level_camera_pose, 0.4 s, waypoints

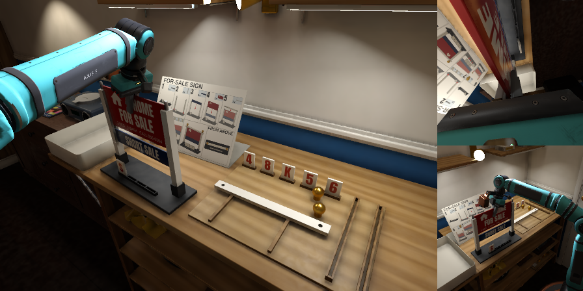R -283 319 766, -28 94 22, -62 0 -78, 5. Base. Camera 600, -2 52 85, 100 4 0
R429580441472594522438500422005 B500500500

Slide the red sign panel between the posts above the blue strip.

R429584441473594521438500422000
